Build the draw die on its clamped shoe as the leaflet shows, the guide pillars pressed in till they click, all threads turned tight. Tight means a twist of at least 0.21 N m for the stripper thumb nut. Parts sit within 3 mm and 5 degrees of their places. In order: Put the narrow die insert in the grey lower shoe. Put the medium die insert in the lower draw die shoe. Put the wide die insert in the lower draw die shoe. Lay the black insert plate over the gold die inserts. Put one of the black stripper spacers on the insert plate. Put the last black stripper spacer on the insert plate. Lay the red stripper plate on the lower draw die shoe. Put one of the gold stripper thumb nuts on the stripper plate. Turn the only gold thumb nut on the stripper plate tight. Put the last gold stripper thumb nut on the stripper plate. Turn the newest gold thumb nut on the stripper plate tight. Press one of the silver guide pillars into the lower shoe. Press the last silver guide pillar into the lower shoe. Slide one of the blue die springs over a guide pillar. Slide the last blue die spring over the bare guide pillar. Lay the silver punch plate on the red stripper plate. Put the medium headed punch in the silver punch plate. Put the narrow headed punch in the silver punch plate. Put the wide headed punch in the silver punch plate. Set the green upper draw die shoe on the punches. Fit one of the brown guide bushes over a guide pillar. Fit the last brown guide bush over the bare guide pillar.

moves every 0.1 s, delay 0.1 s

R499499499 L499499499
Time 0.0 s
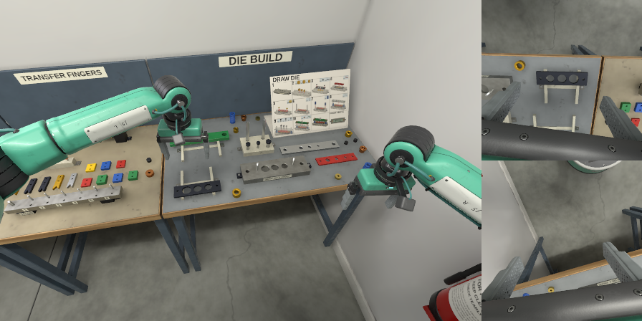C547 R586639336500600500400500498110e648602269 L461633375500600500400500497110e388581316 E499548

L499495497500499500500
L500489495500498500500
L501480492500496500500
L502471488500494500500
L503465485500492500500
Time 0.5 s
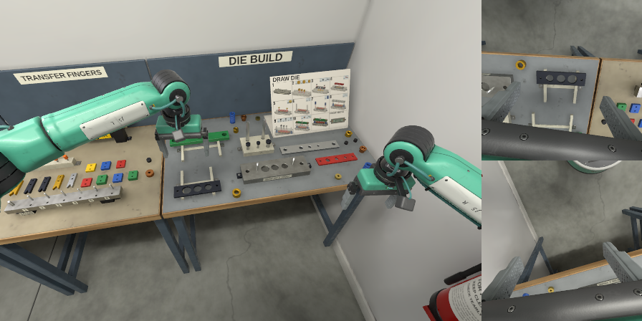C547 R586639336500600500400500498110e648602269 L461625373500600500400500491110e386578316 E499548

L503465485500492500500
L502471487500494500500
L501481490500496500500
L501491494
L500496497
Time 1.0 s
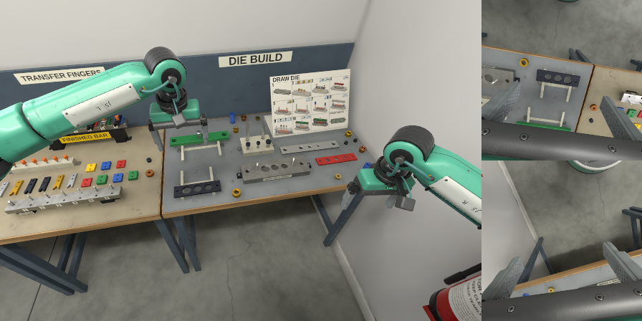C547 R586639336500600500400500498110e648602269 L463613367500600500402500482110e385573317 E499548

hold
hold
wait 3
L498499498
hold
hold
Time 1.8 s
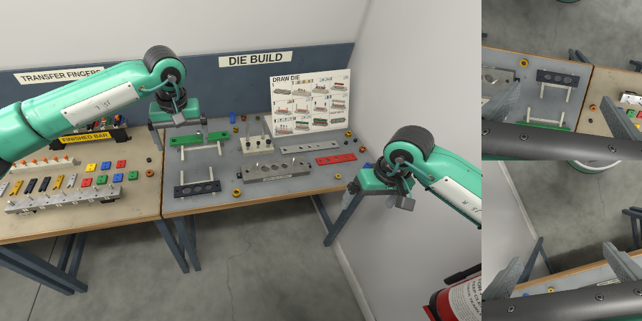C547 R586639336500600500400500498110e648602269 L463613367500600500402500482110e385573317 E499548

L499499498
B502500501
B508498505
B515497511
B523495516
B531494520
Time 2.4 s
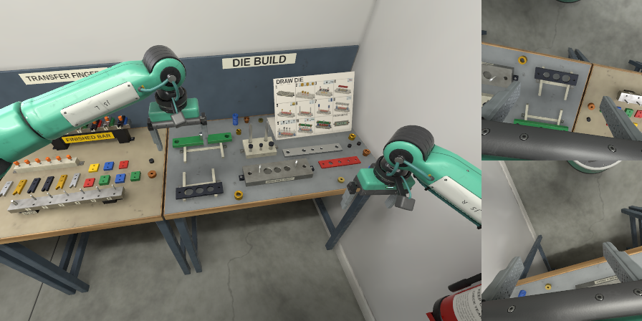C547 R586639337500600501400500498110e647602271 L463612368500600500402500482110e385573318 E499548

B538492525
B543492529
B547491532
B551490535
B554490537
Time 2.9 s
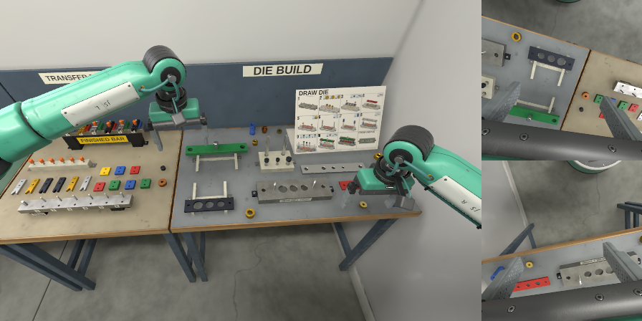C547 R586639337500600500400500498110e647602270 L463613367500600500402500482110e385573317 E499548

B556490538
B557490538
B556490538
B554490537
B551490535
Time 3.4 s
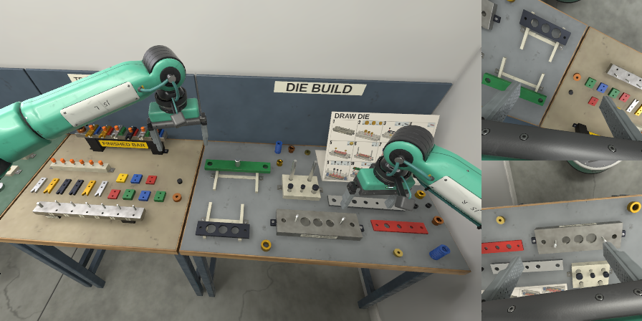C547 R586639336500600500400500498110e647602269 L463613367500600500402500482110e385573316 E499548

B547491532
B542492528
B536493524
B530494520
B522496516
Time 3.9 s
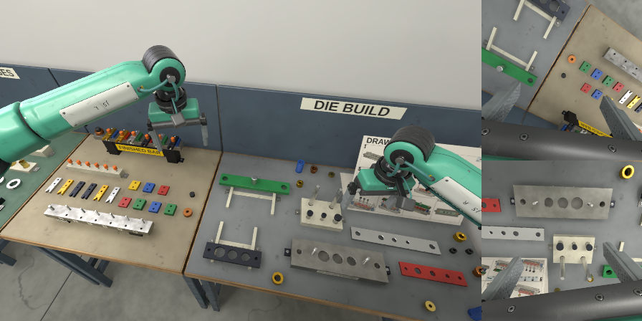C547 R586639336500600500400500498110e648602268 L463613366500600500402500482110e385572315 E499548

B515497510
B507498505
hold
hold
hold
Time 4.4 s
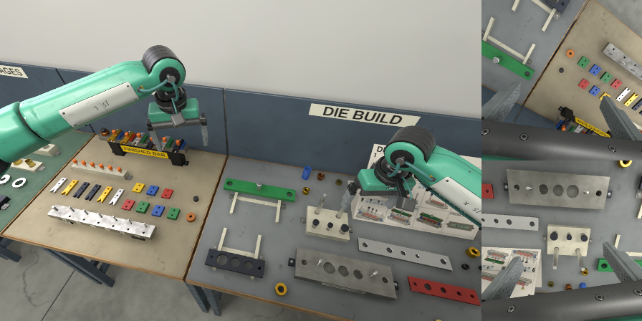C547 R586639336500600500400500498110e648602269 L463612366500600500402500482110e385573316 E499548

hold
hold
hold
hold
hold
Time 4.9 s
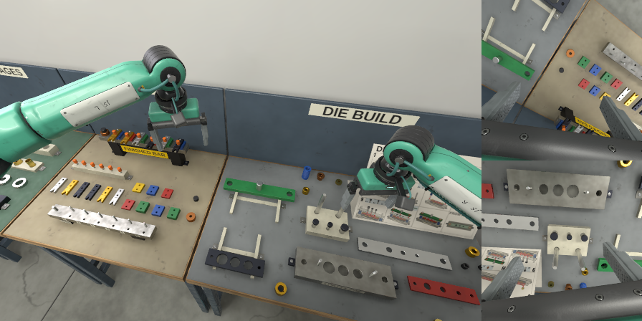C547 R586639336500600500400500498110e648602269 L463613367500600500402500482110e385573316 E499548

hold
hold
R499500499 L499501499
R499504499e498507502 L499505499e502505501
R499510499e498513502 L499510499e502512501
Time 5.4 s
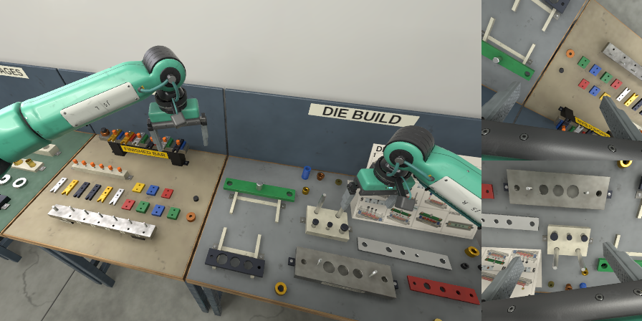C547 R586639336500600500400500498110e648602269 L463613367500600500402500482110e385573317 E499548

R499517499e499518502 L499516499e502518501
R499522499e499521501 L500522499e501522501
R500524499e499523501 L499525498e501523500
R499523498e498524501 L499523498e501522500
R499519498e499522502 L499519499e501520501
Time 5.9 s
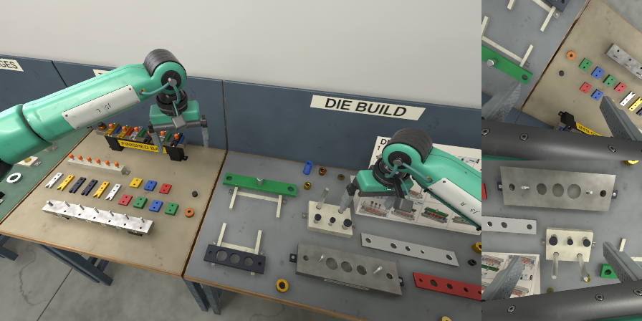C547 R586641336500600500400500498110e647602269 L463615367500600500402500482110e385573316 E499548

R499519499e499522502 L499519499e502521501
R500520499e498522502 L499520498e502522501
R499519499e498522502 L499519498e502521501
R499518499e499521502 L499518499e502520501
R499518499e499521502 L499518499e502520501
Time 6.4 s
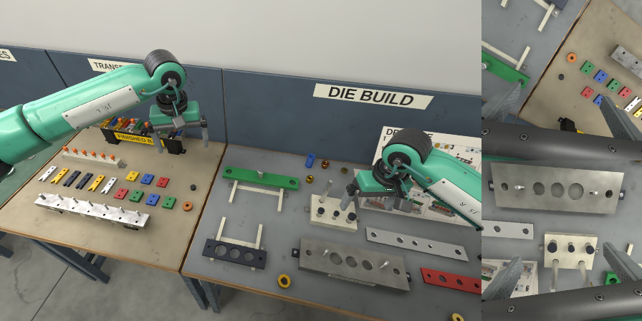C547 R586640337500600500400500498110e647602269 L463614367500600500402500482110e385574316 E499548

R499519498e499521502 L500520499e501520501
R499520499e499522502 L500521499e501521501
R500520499e499523502 L499520499e501521501
R500518499e499523502 L499518498e501521501
R499514499e499522503 L499514498e502520501
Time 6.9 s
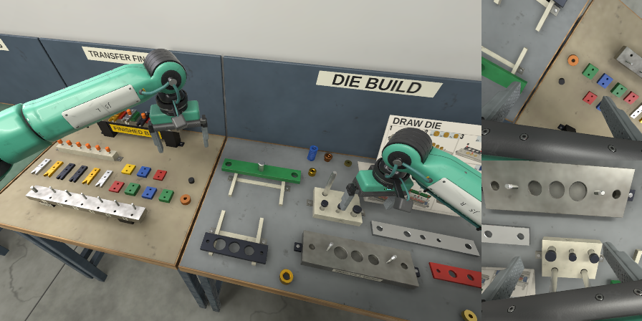C547 R586640336500600500400500498110e648602269 L463614367500600500402500482110e385573317 E499548

R499508499e498515503 L499508499e502513501
hold
hold
hold
hold
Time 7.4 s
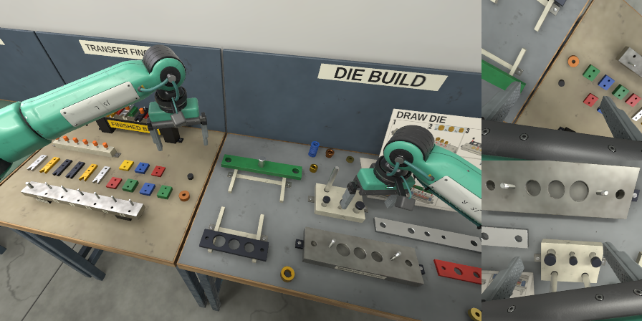C547 R586639337500600500400500498110e647602270 L463613367500600500402500482110e385573317 E499548

hold
E495501
E475503
E443506
E409510
E384513
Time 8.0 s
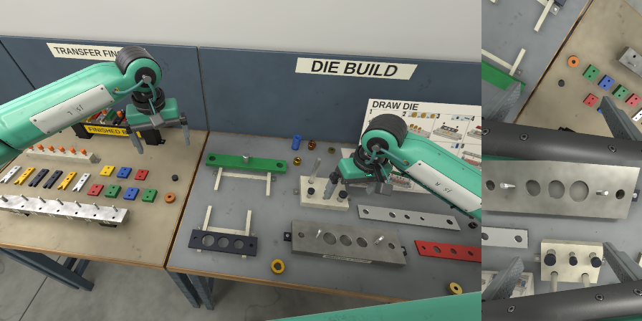C549 R565638351500600500402500479110e638602296 L438612358500600500407500464110e371572294 E488549

E374514
E382513
E406510
E442507
hold
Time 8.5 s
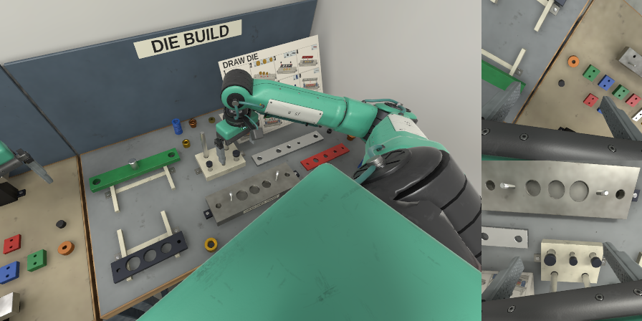C552 R491637367500600500429500430110e582601360 L381611305500600500441500419110e358571215 E455552

hold
hold
hold
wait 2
R498493500500501500460e496494505
R494487503500502500460e491488510
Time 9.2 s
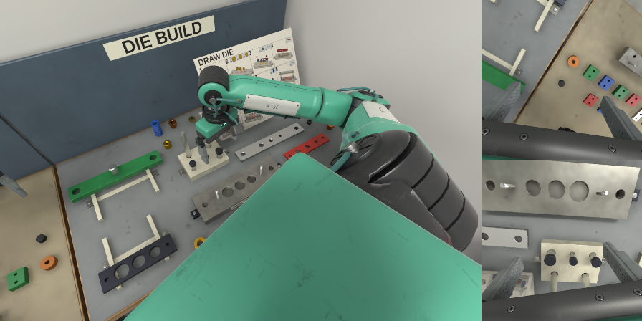C552 R486637366500600500431500427108e577600364 L378611300500600500444500417110e359571210 E453553

R483484510500504500460e480488514
R471486516500506500470e469489517
R461490522500508500500e459493516
R457494524500510500500e454495514
R455499525501510500500e453497511
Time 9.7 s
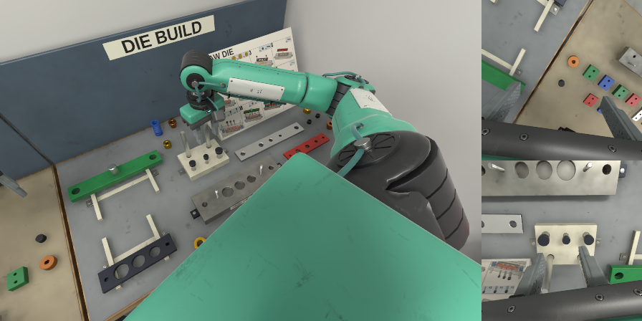C552 R472631375500600500424500435046e561594371 L378611301500600500444500417110e359571210 E453553

R455503525501510500500
R456508525501511500500
R457512525501511501500
R458519524500511501500
R461524522500511501500
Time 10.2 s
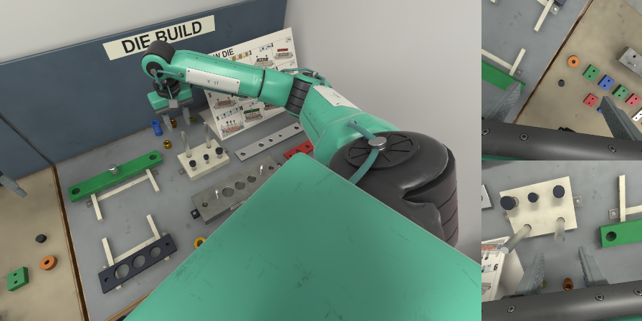C552 R449635389500600500413500451046e537596373 L378611300500600500444500417110e359571210 E453553

R466532519501511500500
R472538516501510500500
R481540511501508501500
R490538506501507501500
R497530501501505501500
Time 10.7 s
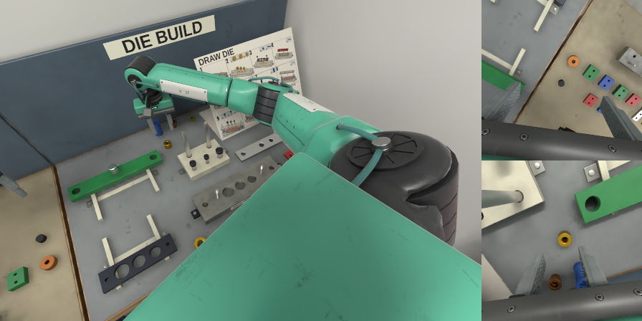C552 R434653398501600500405500468046e522601368 L379611300500600500444500417110e360571210 E453553

R500520500501503501500
R500509499
hold
R501500499500500500500
hold
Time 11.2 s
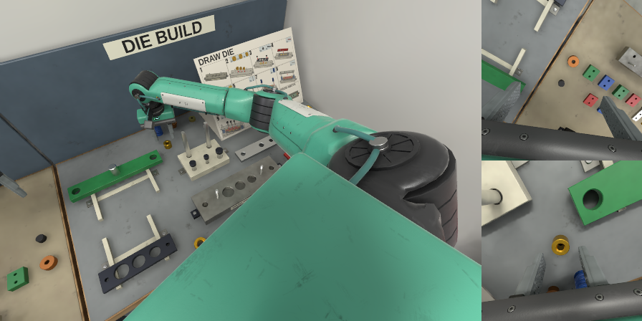C552 R433660398500600500404500471046e522603367 L378611300500600500444500417110e359571210 E453553

R501500499
R501503499e495505496
R502508498
R502513498
R502514499
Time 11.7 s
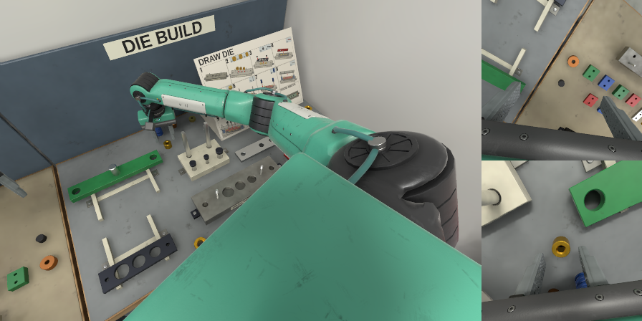C552 R434663398500600500404500471046e521605366 L378611300500600500444500417110e359571210 E453553

R501512499
R501508499
R501504499
hold
R500498499500500500500
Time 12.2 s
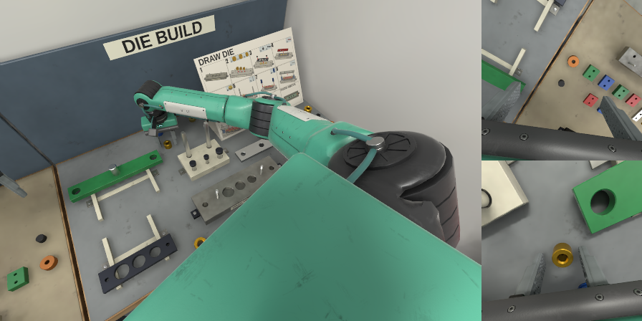C552 R434669398500600500404500471046e521606365 L378611300500600500444500417110e359571210 E453553

R500498499500500500460
R500498499500500500460
R501499499500500500460
R501499499500500500473
R501498499
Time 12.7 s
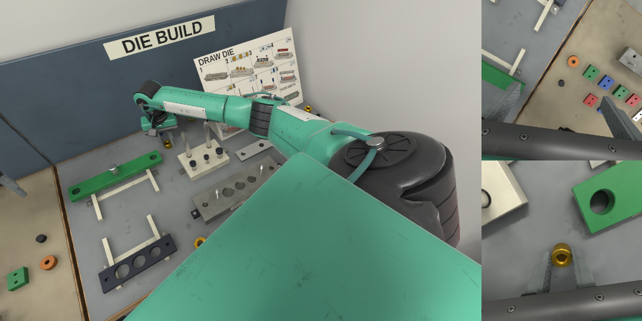C552 R434668398500600500404500471027e521606365 L378611300500600500444500417110e359571210 E453553

R501491498500501500500
R501482495500502500500
R503474485500504500500
R507471473500506500500
R513473460500509500500
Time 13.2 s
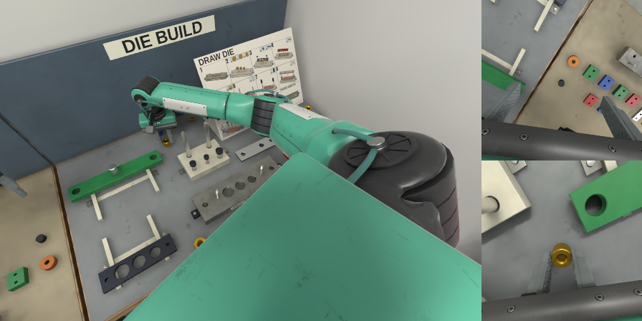C552 R435661394500600500403500476027e525605367 L379611300500600500444500417110e360571209 E453553

R518479452500510499500e521509498
R524485450499511499500
R528489451499512500500
R534493454499512500500
R539496457499512499500
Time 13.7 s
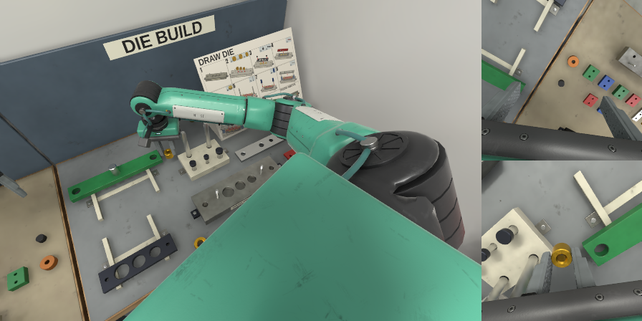C552 R446652370500600500400500495027e540609366 L378611300500600500444500417110e359571210 E453553

R544498463499513499500e537508493
R547499468500513500500e542506492
R552501475500513500500
R555502481499513499500
R556503489499513499500
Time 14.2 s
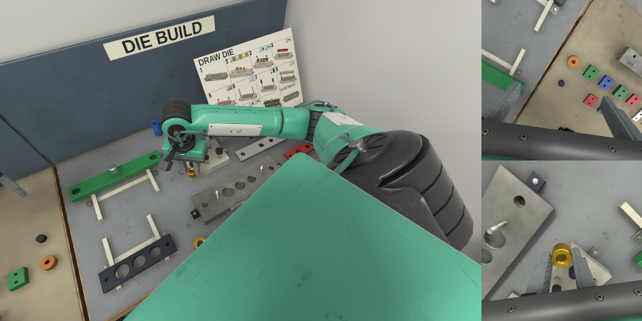C552 R470652353500600500402500518027e565609363 L378611300500600500444500417110e359571210 E453553

R556505495500512500500
R557506501500512500500
R556506506500511500500
R550506510500510499500
R543507512499508499500
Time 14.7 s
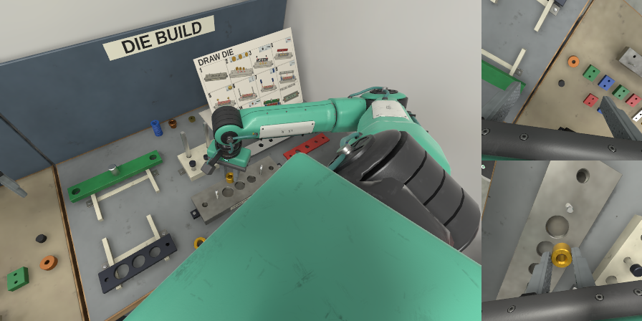C552 R499655353500600500408500538027e594590359 L378611301500600500444500417110e359571210 E453553

R530507510500506500500
R518506507500503500500
R508503503
hold
hold
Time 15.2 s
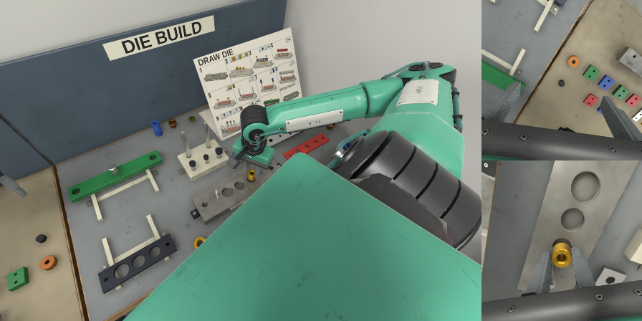C552 R511658358500600499411500545027e600579358 L378611301500600500444500417110e359571210 E453553

R500499498
hold
R500499498500501500500
R499500498501501500500
R499502498
R499503498
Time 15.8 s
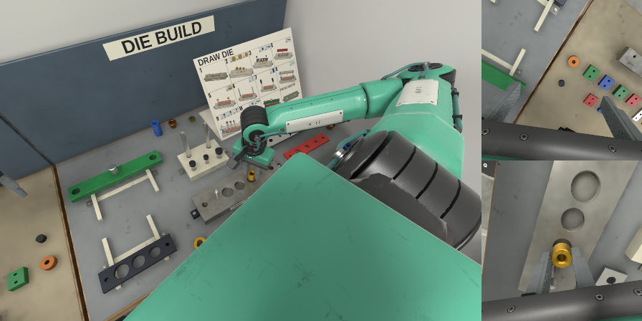C552 R510659357500600500411500546027e600580358 L378611301500600500444500417110e359571210 E453553

R500504498
R500504499
R500503499
R500503499
R500504499
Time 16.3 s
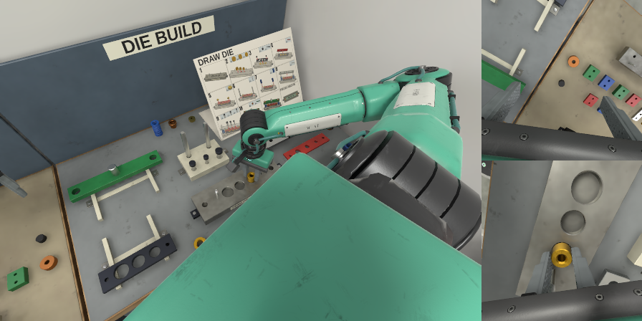C552 R510661357500600500411500546027e600582358 L378611301500600500444500417110e359571210 E453553

R500504498
R500503498
R500503498
R500504499
hold
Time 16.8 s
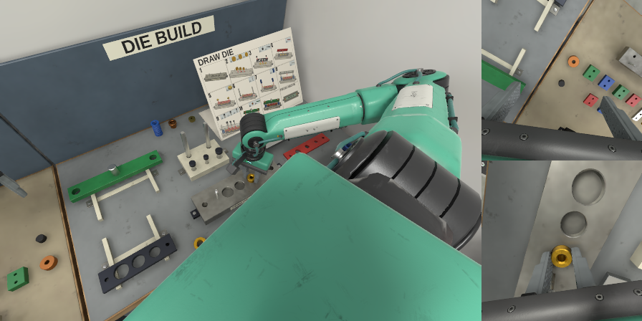C552 R510664357500600500411500546027e599584358 L378611301500600500444500417110e359571210 E453553

R500501498
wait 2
R500500498500500500510
R500497498
R500490499
R501481500
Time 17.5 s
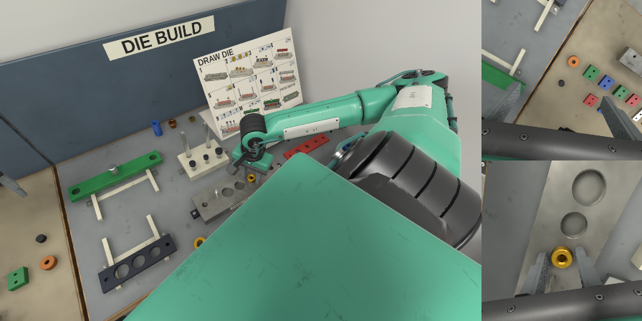C552 R510663357500600500411500546037e600583358 L378611301500600500444500417110e359571210 E453553

R502472500501502500500
R504465502502504500513
R512461509502506499500
R521460518502507498500
R530467527503509498500
